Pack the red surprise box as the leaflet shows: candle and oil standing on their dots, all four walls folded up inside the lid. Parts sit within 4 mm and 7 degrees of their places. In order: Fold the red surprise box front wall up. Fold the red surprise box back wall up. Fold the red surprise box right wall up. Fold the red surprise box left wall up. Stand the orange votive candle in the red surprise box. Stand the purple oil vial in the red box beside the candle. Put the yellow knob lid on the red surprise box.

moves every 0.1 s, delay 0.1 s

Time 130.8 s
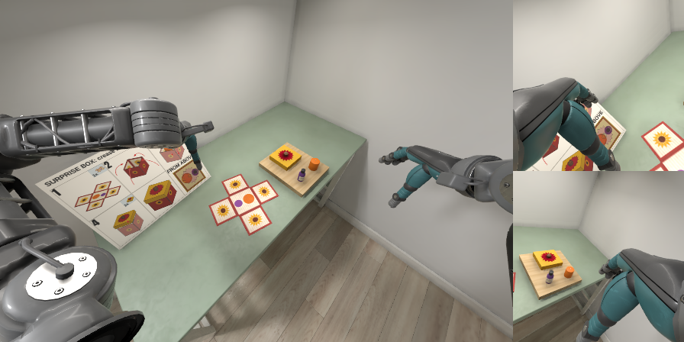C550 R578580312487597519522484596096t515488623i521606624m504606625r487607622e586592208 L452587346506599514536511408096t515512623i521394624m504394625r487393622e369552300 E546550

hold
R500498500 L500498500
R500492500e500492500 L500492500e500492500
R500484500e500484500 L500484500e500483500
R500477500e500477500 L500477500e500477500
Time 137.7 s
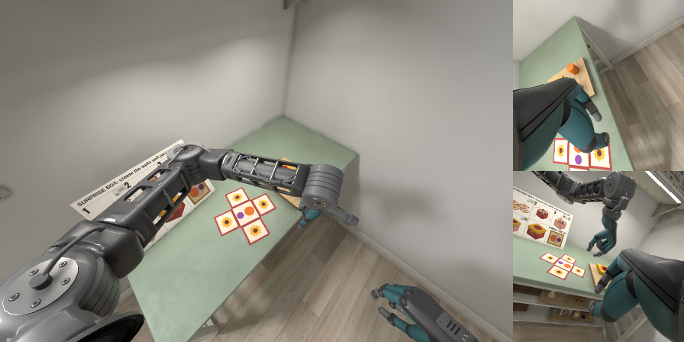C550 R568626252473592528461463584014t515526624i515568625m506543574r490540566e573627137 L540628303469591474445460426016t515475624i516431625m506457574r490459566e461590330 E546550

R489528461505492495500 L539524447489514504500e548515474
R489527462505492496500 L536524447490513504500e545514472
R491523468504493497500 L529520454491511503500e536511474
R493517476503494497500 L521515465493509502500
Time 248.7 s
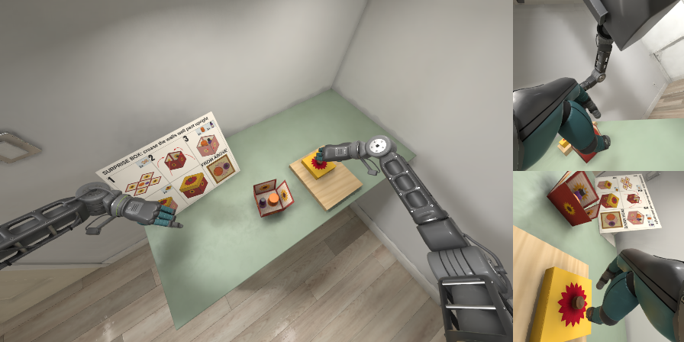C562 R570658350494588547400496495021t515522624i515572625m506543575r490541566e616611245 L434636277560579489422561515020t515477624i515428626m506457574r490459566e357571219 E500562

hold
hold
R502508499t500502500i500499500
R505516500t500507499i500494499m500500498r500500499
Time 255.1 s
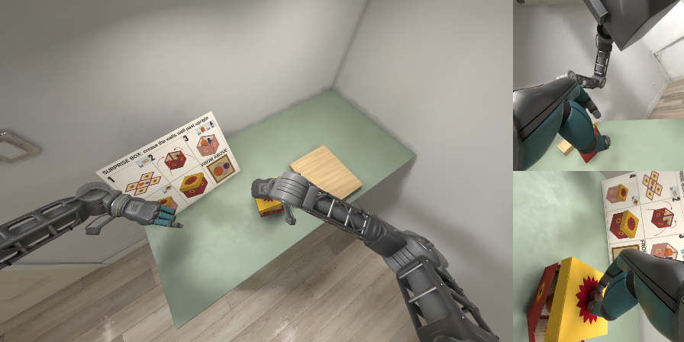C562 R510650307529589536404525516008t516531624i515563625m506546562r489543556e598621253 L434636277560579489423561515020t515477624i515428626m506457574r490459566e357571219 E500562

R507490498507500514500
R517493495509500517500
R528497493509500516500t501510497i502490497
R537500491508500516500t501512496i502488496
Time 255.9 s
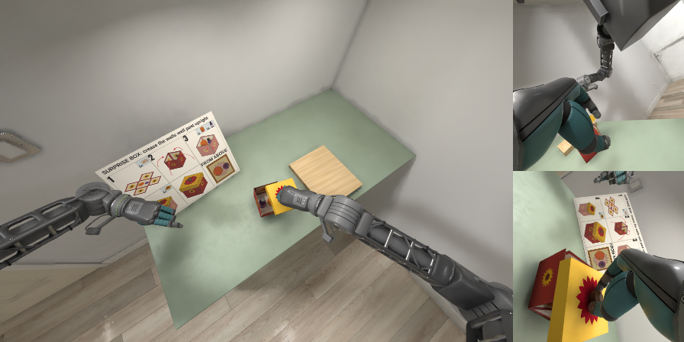C562 R526649303490583555404478516008t515531624i515563625m506546562r489543556e627611222 L435637277560579489423562515020t515477624i515428626m506457574r490459566e357571219 E500562

R484504502t501510497i502491497
R476499504t501508498i501492498
R476498504
R479499503
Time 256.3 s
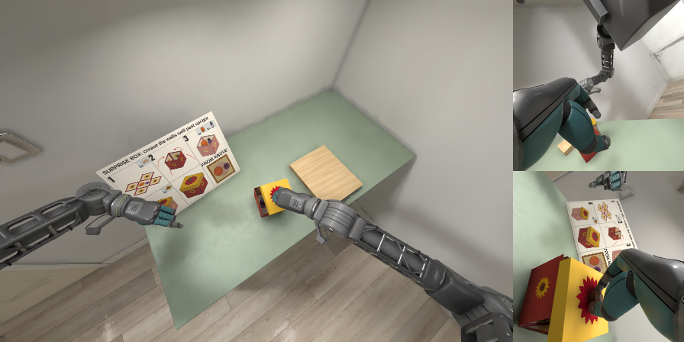C562 R520650304487581557405474515008t515531624i516563625m506546562r489543556e624615223 L434636277560579489422561515020t515477624i515428626m506457574r490459566e357571219 E500562

R484499503500501499500i501491497
R490499503498501496500
R493500502496500492500
R497500502
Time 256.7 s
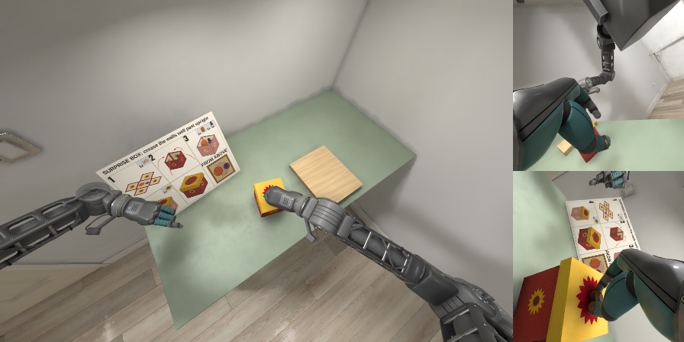C562 R514650305490583556404477517008t515531624i515563625m506546562r489543556e618622226 L434636277560579489422561515020t515477624i515428626m506457574r490459566e357571219 E500562

hold
hold
hold
R499500500499500499500
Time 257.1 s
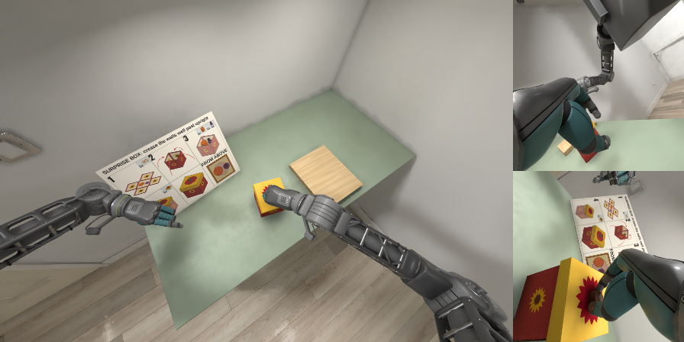C562 R514650306493584554403482517008t515531624i515563625m506546562r489543556e616622229 L434636277560579489423561515020t515477624i515428626m506457574r490459566e357571219 E500562

R498501501498500497500
R497502502497500494500
R496503502496500493500
R496504502496500492500
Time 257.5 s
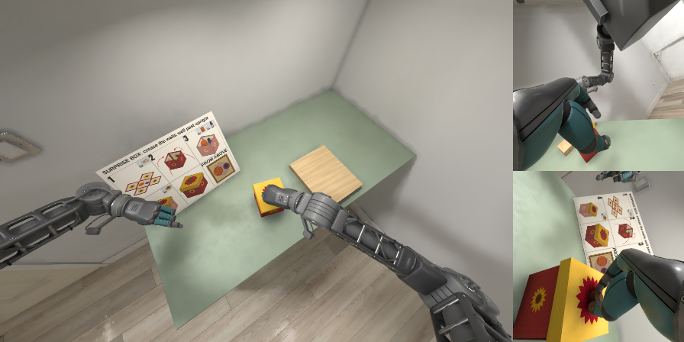C562 R513651306498586552402487517008t515531624i515563625m506546562r489543556e614623231 L434636277560579489423561515020t515477624i515428626m506457574r490459566e357571219 E500562

R497505502496500492500
R497504502496500492500
R498505501
R499505500
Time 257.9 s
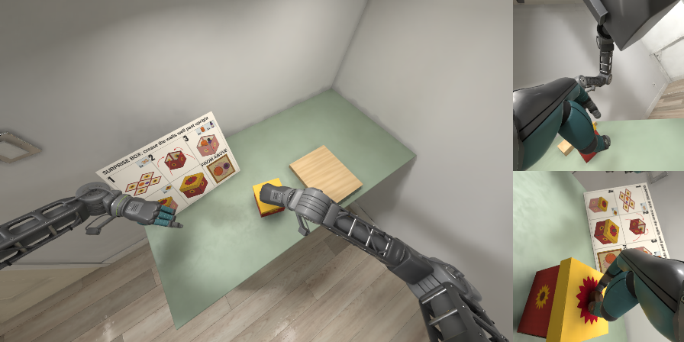C562 R512652306507588547401499517008t515531624i515563625m506546562r489543556e610624237 L434636277560579489423561515020t515477624i515428626m506457574r490459566e357571219 E500562

R500506499500501500500
R500506500
R500506500
R500506500
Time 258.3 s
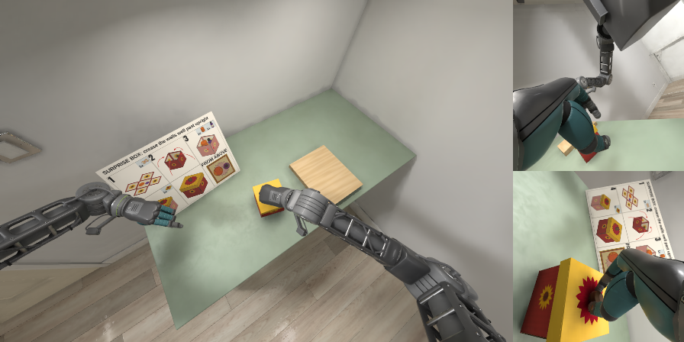C562 R512655306508588546402499518008t515531624i515563625m506546562r489543556e609625237 L434636277560579489423561515020t515477624i515428626m506457574r490459566e357571219 E500562

R500507500
R500507500
R500500500t501510497
Rt501513497i502489497
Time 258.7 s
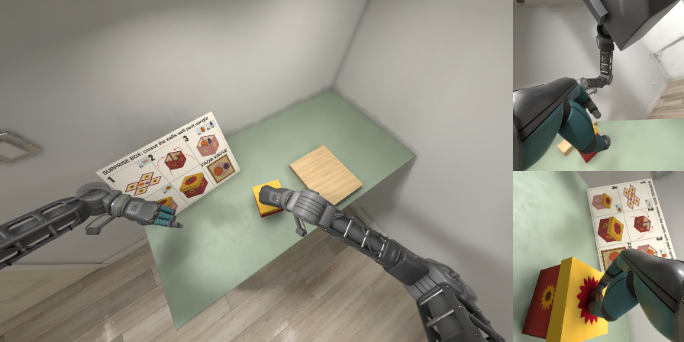C562 R512656306508588547402499518008t514531624i515563625m506546562r489543556e609625236 L434637277560579489423561515020t515477624i515428626m506457574r490459566e357571219 E500562

Rt501512497
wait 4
Rt500505499i500495499
Rt500499500i500501500
Rt500498500i500502500
Rt500496500i500504500
Rt500494500i500506500m500499503r500499503
Rt501493500i500506500m500499505r501498506
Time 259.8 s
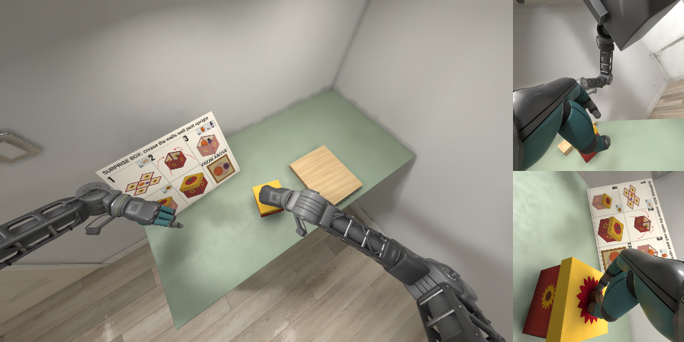C562 R512656306508588546402499518012t514529624i515565625m506546562r489543556e609625237 L434636277560579489423561515020t515477624i515428626m506457574r490459566e357571219 E500562

Ri500506500m500499506r501497507
Ri500505500m500500506r501498506
R500495499t501497500m500500506r500499504
R500488498t501497500i499500500m500499505r500500503
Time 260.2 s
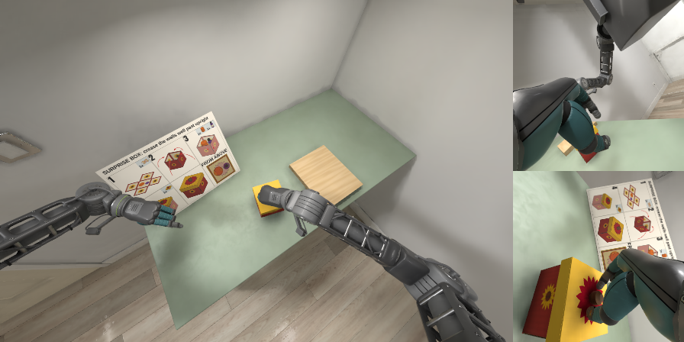C562 R512656306508588546402499518021t515523624i515572625m506544568r490540563e609625237 L434636277560579489423561515020t515477624i515428626m506457574r490459566e357571219 E500562

R503475495t500498500i500499500m500499504
R507464490t499500500i500498500
R513457485
R516457481t500501500
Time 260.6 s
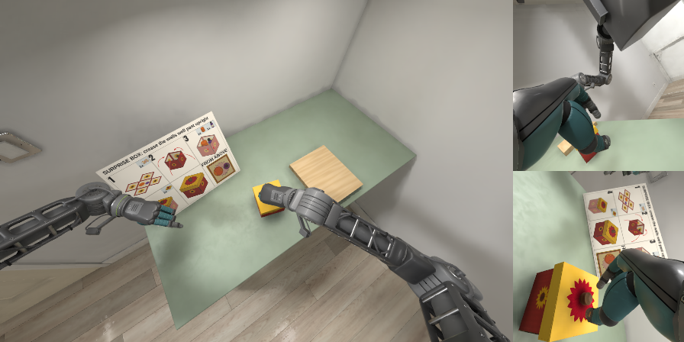C562 R513647304508588547402499518023t515520624i515573625m506543574r490540566e611622238 L434636277560579489423561515020t515477624i515428626m506457574r490459566e357571219 E500562

R516463481
R513471484
R509482490
hold
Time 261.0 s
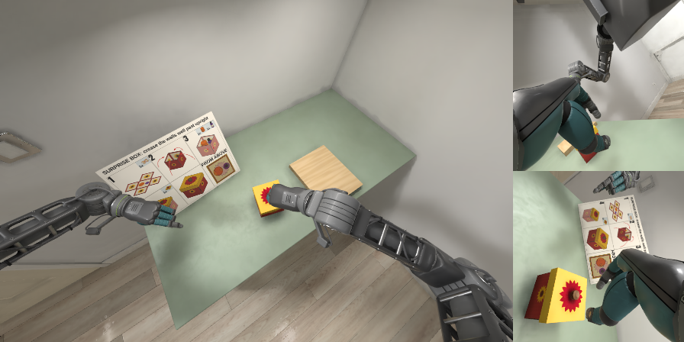C562 R519632297508588547402499518022t515521624i515572625m506543574r490540566e617616237 L434636277560579489423561515020t515477624i515428626m506457574r490459566e357571219 E500562

hold
hold
hold
R500500500
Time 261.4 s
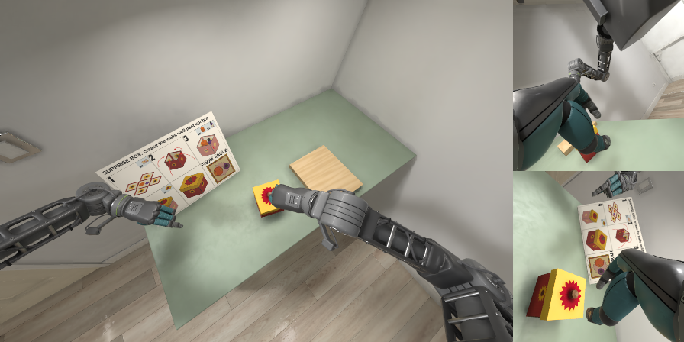C562 R520630296508588546402499518022t515521624i515572625m506543574r490540566e618615237 L434636277560579489423561515020t515477624i515428626m506457574r490459566e357571219 E500562

hold
hold
hold
hold
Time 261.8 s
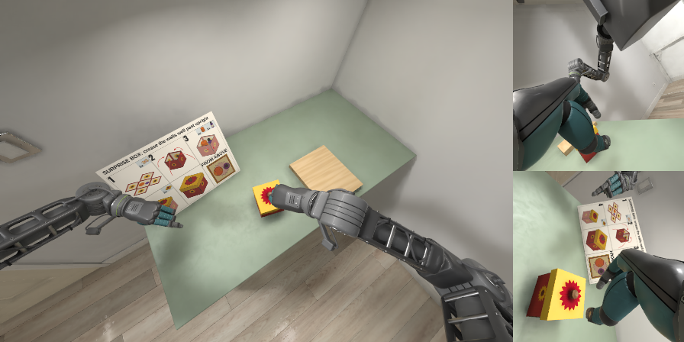C562 R520630296508588546402499518022t515521624i515572625m506543574r490540566e618615237 L434636277560579489423561515020t515477624i515428626m506457574r490459566e357571219 E500562

hold
hold
hold
hold
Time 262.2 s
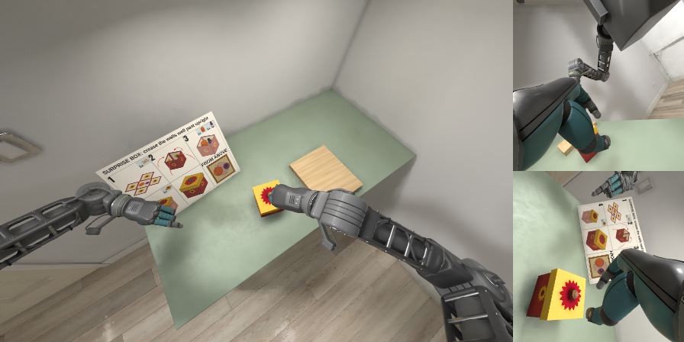C562 R520630296508588546402499518022t515521624i515572625m506543574r490540566e618615237 L434636277560579489423561515020t515477624i515428626m506457574r490459566e357571219 E500562

done
